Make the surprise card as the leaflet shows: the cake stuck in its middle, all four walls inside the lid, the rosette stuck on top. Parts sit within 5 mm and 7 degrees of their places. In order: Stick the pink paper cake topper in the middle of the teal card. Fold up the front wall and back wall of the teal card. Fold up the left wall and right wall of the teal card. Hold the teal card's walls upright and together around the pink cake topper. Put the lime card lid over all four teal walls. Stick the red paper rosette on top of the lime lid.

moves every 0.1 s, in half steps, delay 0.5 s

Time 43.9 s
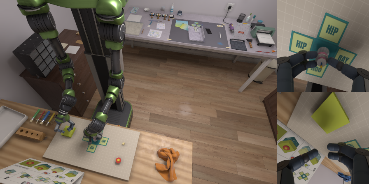C554 R367754351506585448574531560020t500481630i512518630m488518631e351705472 L414770345501600500400501497021t500519629i512480630m488481630e456704428

L500524500t500497499m500503499
L500534500
L500532500
L500524502
L500518502
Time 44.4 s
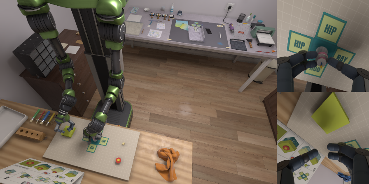C554 R367754351506585448574531560020t500481630i512518630m488518631e351705472 L414770346500600500400500497021t500519629i512480630m488481630e456704428

L500512502
hold
hold
L500502502
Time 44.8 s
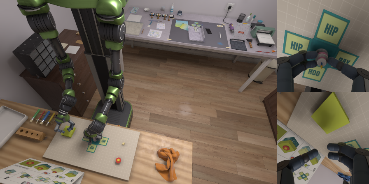C554 R367754351506585448574531560020t500481630i512518630m488518631e351705472 L414775345500600500400500497021t500519629i512480630m488481630e456704427

hold
hold
L500494502
L500488502
